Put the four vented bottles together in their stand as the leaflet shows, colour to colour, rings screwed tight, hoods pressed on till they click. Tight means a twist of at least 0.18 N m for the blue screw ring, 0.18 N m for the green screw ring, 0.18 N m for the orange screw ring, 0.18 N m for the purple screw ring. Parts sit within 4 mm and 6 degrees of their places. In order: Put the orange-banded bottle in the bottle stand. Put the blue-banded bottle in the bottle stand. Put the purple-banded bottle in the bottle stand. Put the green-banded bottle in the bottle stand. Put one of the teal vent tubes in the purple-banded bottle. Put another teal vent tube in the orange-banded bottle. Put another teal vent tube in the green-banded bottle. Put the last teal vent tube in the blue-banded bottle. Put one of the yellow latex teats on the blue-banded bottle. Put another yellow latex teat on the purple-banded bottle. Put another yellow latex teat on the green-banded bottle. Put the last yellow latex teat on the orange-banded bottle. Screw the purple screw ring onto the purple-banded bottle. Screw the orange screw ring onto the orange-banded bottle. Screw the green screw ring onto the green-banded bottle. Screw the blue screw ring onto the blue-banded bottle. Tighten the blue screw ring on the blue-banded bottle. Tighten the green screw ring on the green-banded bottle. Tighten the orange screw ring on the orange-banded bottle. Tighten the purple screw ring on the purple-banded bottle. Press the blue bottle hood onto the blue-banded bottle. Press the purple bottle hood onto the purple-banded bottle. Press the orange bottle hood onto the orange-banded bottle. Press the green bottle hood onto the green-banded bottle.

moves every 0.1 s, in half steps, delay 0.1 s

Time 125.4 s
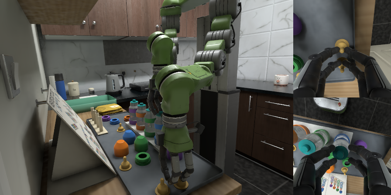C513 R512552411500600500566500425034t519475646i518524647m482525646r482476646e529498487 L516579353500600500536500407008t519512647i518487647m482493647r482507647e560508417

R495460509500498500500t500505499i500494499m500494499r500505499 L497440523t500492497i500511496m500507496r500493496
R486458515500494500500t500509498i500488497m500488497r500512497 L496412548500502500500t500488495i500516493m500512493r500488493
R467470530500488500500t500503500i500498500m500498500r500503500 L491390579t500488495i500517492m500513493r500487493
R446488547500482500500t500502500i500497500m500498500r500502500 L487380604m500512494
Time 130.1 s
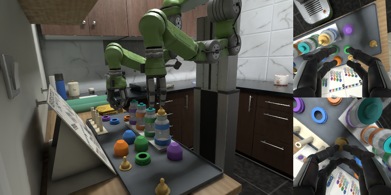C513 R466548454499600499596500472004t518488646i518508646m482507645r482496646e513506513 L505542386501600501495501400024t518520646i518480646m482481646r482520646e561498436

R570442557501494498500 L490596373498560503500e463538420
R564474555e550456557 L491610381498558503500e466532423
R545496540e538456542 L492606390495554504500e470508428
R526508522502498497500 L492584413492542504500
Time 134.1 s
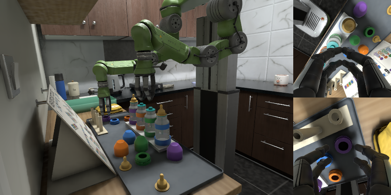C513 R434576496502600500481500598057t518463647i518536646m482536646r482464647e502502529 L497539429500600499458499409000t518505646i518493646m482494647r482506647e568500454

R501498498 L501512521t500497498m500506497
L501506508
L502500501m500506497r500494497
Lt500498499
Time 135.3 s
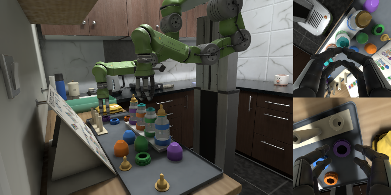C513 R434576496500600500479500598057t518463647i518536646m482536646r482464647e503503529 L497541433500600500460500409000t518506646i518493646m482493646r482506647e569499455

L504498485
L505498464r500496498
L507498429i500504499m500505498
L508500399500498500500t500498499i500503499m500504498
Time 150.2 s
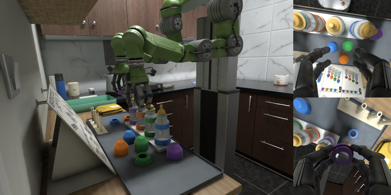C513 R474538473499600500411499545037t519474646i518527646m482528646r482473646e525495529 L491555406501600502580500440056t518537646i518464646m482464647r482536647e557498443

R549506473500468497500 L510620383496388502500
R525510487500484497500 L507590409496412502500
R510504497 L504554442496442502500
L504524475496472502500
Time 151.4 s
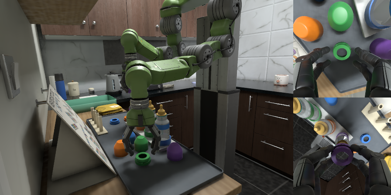C513 R480539469500600500405500531037t519474646i518527646m482528646r482473646e527495529 L493576385500600500600500504057t518537646i518464646m482464647r482536647e553501433

hold
hold
R502514507491500508500t500514495i500479493m500477492r500523492
R505530509483500515500t500520493i500471489m500469488r500531487
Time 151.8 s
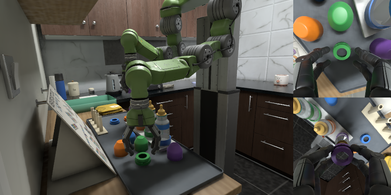C513 R480540469498600497405499531036t519474646i518527646m482527646r482473646e528497530 L493576385500600500600500504057t518537646i518464646m482464647r482536647e553501433

R510540513478500518500t500521493i500470489m500468487r500531487
R509538512476500517500t499520493
R505534509482500514500
R504528505487500510500
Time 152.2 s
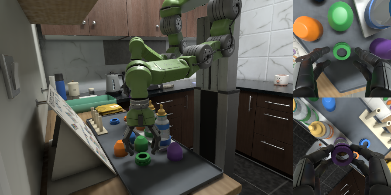C513 R481548471487598483405493532035t519475646i518526646m482527646r482474646e535507540 L493576386500600500600500504057t518537646i518464646m482464647r482536647e553501433

R502520501492500507500
R500514500
R498508496500500500500
R496506495505500496500
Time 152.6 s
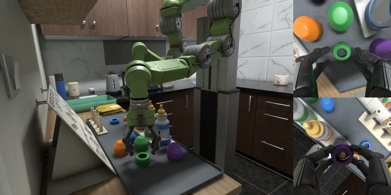C513 R481551470484597480406491532035t519475646i518526646m482527646r482474646e537509542 L493576385500600500600500504057t518537646i518464646m482464647r482536647e553501433

R496506495514500488500
R495506496523500480500
R495506496526500480500
R498506496522508482500
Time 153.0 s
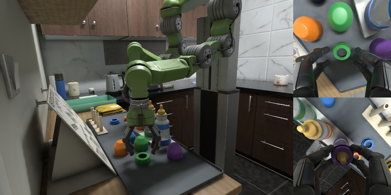C513 R480553469495600494405497531035t519475646i518526646m482527646r482474646e530505533 L493576385500600500600500504057t518537646i518464646m482464647r482536647e553501433

R503510500513548487500
R502512504504590495500
R502512507500614500500
R502512507500620500500
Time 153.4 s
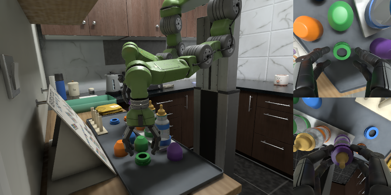C513 R480554469500600499434500575035t519475646i518526646m482527646r482474646e527506529 L493576385500600500600500504057t518537646i518464646m482464647r482536647e553501433

R502512504501620498500
R502512504501620498500
R502512504501620498500
R504512505500620500500
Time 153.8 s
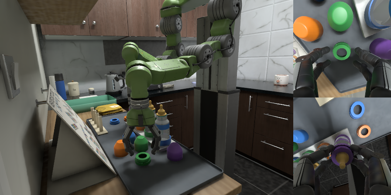C513 R480554469500600500514500599035t519475646i518526646m482527646r482474646e526510528 L493576385500600500600500504057t518537646i518464646m482464647r482536647e553501433

R504512505500620500500
R504512505501620498500
R502512504501620498500
R502512504501620498500
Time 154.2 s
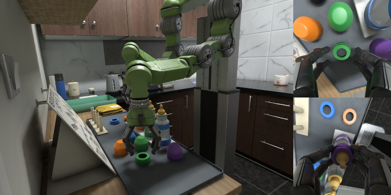C513 R480554469499600500585501553035t519475646i518526646m482527645r482474646e526514527 L493576386500600500600500504057t518537646i518464646m482464647r482536647e553501433

R504512505500620500500
R504512505500620500500e502512501
R502512504501620498500e503504502
R502512504500620497500e502502501
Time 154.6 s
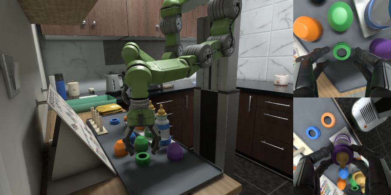C513 R480554469500600500596500470035t519475646i518526646m482527646r482474646e525515527 L493576385500600500600500504057t518537646i518464646m482464647r482536647e553500433

R502512504500620500500e500504503
R502512504500620500500e503506502
R502512504500620500500e503508502
R502512504501620498500e502508504
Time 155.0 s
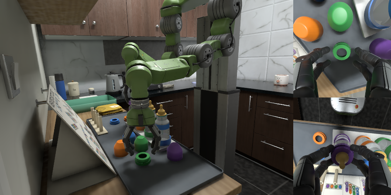C513 R480555469500600500540500408035t519475646i518526646m482527646r482474646e525515527 L493576386500600500600500504057t518537646i518464646m482464647r482536647e553501433

R501512506501620498500e503506502
R501512506500620500500e502508504
R501512506500620500500e504508505
R501512506500620500500e503508502
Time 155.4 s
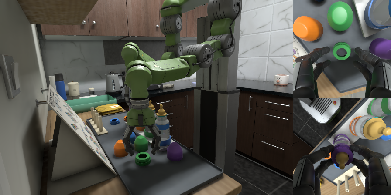C513 R480555469500600500456500410035t519475646i518526646m482527646r482474646e525516527 L493576385500600500600500504057t518537646i518464646m482464647r482536647e553501433

R501512506500620500500i501471488m501469488r501530488
R501512506500620500500
R501512506500620500500
R501510506501612498500t499515495i501477492m501476492r501524492
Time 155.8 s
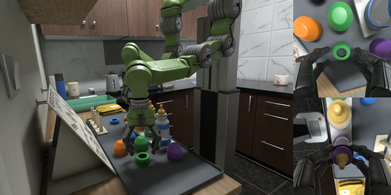C513 R480555469500600499403500475035t519475646i518526645m482527646r482474646e525518526 L493576385500600500600500504057t518537646i518464646m482464647r482536647e553501433

R502504507501572498500t500505498i500492498m500491498r500508498
R502498507500530500500t500499500i500501500m500501500r500500501
Rt500499500r500499500
R502498504t500499500i500502500m500502500r500499500
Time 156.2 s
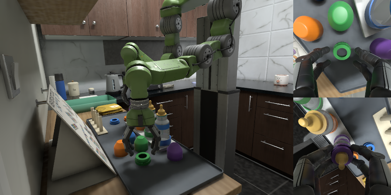C513 R480555469500600500400500508039t519472646i518528646m482529646r482472646e525519526 L492576385500600500600500504057t518537646i518464646m482464647r482536647e553501433

Rt500498500i500502500m500502500r500499500
Rt500494500i500505500m500505500r500495500
Rt500492500i500507500m500507500r500493500
Rt500495501i500506501m500505501
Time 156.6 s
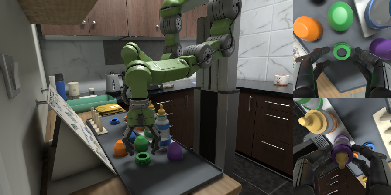C513 R480554469500600500400500508049t519467646i518532646m482533646r482468646e525519526 L493576385500600500600500504057t518537646i518464646m482464647r482536647e553501433

Ri500503501
R502500504r500499501
hold
hold
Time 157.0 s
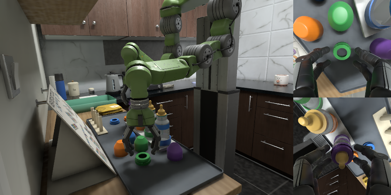C513 R480555470500600500400500508054t519465647i518535647m482536647r482464647e525519527 L493576385500600500600500504057t518537646i518464646m482464647r482536647e553501433

hold
R502482501500478500500
R500466503500456500500t499499500i500501500m500501500r500499500
R501454506500442500500
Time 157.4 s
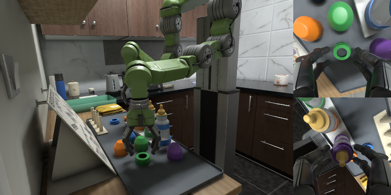C513 R480551470500600500400500492054t519465647i518535647m482536647r482464647e525516527 L493576385500600500600500504057t518537646i518464646m482464647r482536647e553501433

R497454513500438500500
R487468530500432500500t500499500
R476488547500428500500
R470512558500424500500 L500498503
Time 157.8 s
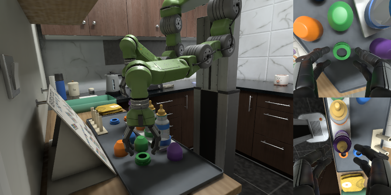C513 R477545475500600500415500447056t518464647i518536647m482536647r482464647e525510529 L493576385500600500600500504057t518537646i518464646m482464647r482536647e553501433

R469532562502422501500
R469566562502420501500
R472594559500422500500
R477608548500438500500
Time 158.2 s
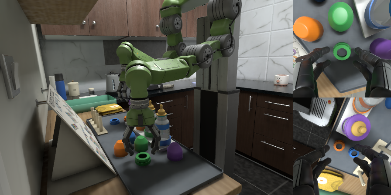C513 R471558487501600500458500409056t518464647i518536647m482537647r482464647e527515536 L493576386500600500600500504057t518537646i518464646m482464647r482536647e553501433

R484604533500458503500
R494580518500478503500
R501550506
R502522501
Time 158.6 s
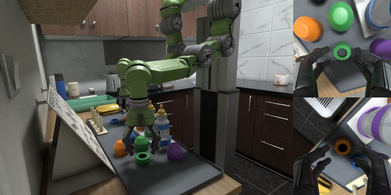C513 R468575492500600500477500403056t518464647i518536647m482537647r482463647e529521538 L492576385500600500600500504057t518537646i518464646m482464647r482536647e553501433

hold
hold
hold
R501518498
R501536498
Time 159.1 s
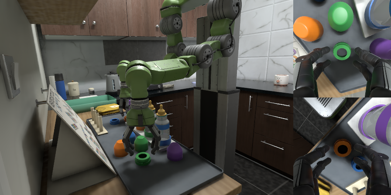C513 R468576492500600500477500403056t518464647i518536647m482537647r482463647e529521539 L493576385500600500600500504057t518537646i518464646m482464647r482536647e553501433

R500540500
R502530501t500503500i500497500m500497500r500503500
R502520501t500509500i500492500m500492500r500509500
R502512501t500512500i500488500m500488500r500513500
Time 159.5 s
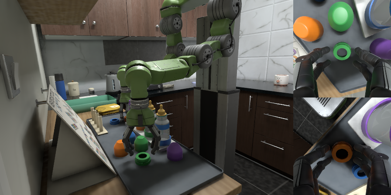C513 R468584491500600500477501403054t518465647i518535647m482535647r482465647e529523539 L492576385500600500600500504057t518537646i518464646m482464647r482536647e553501433

Rt500512500i500488500m500488500r500513500
Rt500503499i500495499m500495499r500506499
Rt500511496i500485495m500485495r500517494
Rt500520492i500473489m500472489r500529488
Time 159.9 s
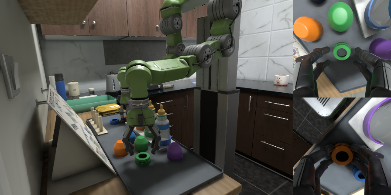C513 R468584492500600500477500403039t518472647i518528647m482528647r482472647e529523539 L493576386500600500600500504057t518537646i518464646m482464647r482536647e553501433

Rt500523491i500468487m500468487r500533486
R502498501
R503482502r500531488
R502462501
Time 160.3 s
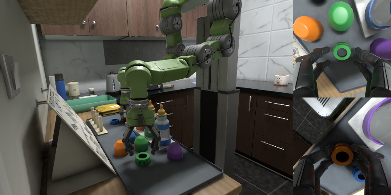C513 R468583491500600500477500403036t519475646i518526646m482527646r482474646e530523539 L492576385500600500600500504057t518537646i518464646m482464647r482536647e553501433

R502426501
R502396501500498500500
R501372498500490500500
R505364494501478498500
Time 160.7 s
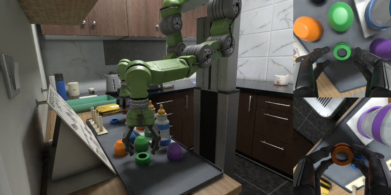C513 R468567491499600500478499402036t519475646i518526646m482527646r482474646e529518538 L493576385500600500600500504057t518537646i518464646m482464647r482536647e553501433

R511370483501444498500
R515386474501410498500
R518420471501392498500
R520454468501384498500
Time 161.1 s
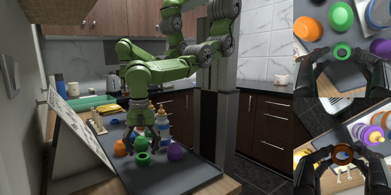C513 R470542487499600499525500403036t519475646i518526646m482527646r482474646e526503535 L493576385500600500600500504057t518537646i518464646m482464647r482536647e553501433

R520480468501384498500
R520492468500382500500e500482487
R520498468500384500500e500496487
R519500469500384500500e497500485
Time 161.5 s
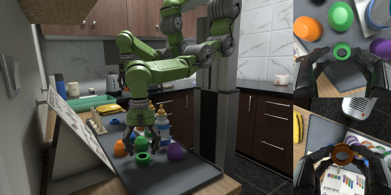C513 R474538480500600500589500455036t519475646i518526646m482527646r482474646e526498532 L493576385500600500600500504057t518537646i518464646m482464647r482536647e553501433

R519498469500384500500e497498485
R520498468497382500500e498498486
R522498469498384499500e497498485
R521500470500384500500e498498483
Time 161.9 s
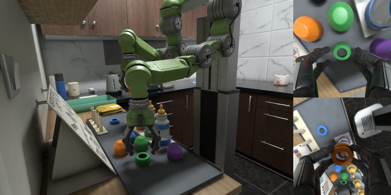C513 R479538472500600500589499546036t519475646i518526646m482527646r482474646e526498529 L493576385500600500600500504057t518537646i518464646m482464647r482536647e553501433

R519498469499384502500e496498482
R519498469497382500500e496496482
R520498468498382499500e496496482
R520498468498384499500
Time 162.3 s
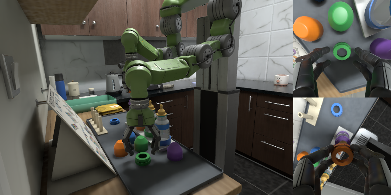C513 R482538466500600500534500594036t519475646i518526646m482527646r482474646e526497526 L493576385500600500600500504057t518537646i518464646m482464647r482536647e553501433

R519500469499384502500e499492482
R519498469497384500500e499494482
R521498470497382500500e498496480
R519498469497382500500e498492480
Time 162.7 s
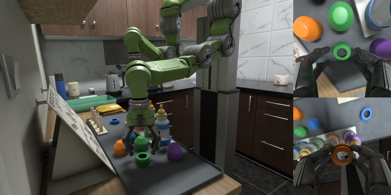C513 R486539459500600500452500588036t519475646i518526646m482527646r482474646e526495522 L493576385500600500600500504057t518537646i518464646m482464647r482536647e553501433

R519500469500384500500
R519498469500388500500
R517500475497406500500
R512502484497432500500
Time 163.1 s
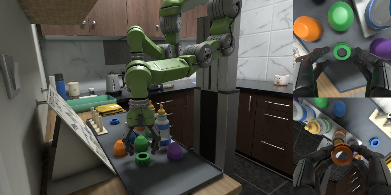C513 R490539451500600500402500518036t519475646i518526646m482527646r482474646e526491518 L493576385500600500600500504057t518537646i518464646m482464647r482536647e553500433

R506502495500464500500
R503500500500488500500
hold
hold
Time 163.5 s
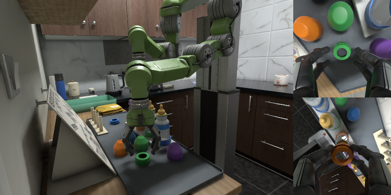C513 R491539450500600500400500501036t519475646i518526646m482527646r482474646e526490518 L493576385500600500600500504057t518537646i518464646m482464647r482536647e553500433

R502512507489500507500
R504528511479500514500i501469487m501469487r501530488
R507538513476500517500e531562555 Le497498498
R507538511476500517500
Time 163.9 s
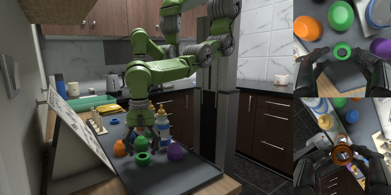C513 R491543451494599491400494502036t519475646i518526646m482527646r482474646e530498525 L492576385500600500600500504057t518537646i518464646m482464647r482536647e553500433

R505534509482500514500
R504526505487500510500i501469487m501469487r501531488
R502520501494500505500i501469487m501469487r501531488
R500516500i501469487m501469487r501531488
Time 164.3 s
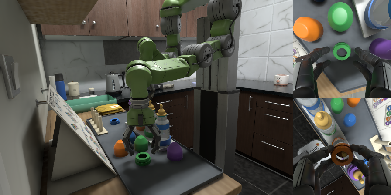C513 R492550452485597480401485503036t519475646i518526646m482526646r482474646e534505532 L493576386500600500600500504057t518537646i518464646m482464647r482536647e553500433

R497508498i501469487m501469487r501531488
R495506496502500497500i501469487m501469487r501531488
R495506496514500488500i501469487m501469487r501531488
R496506495525500481500i501469487m501469487r501531488
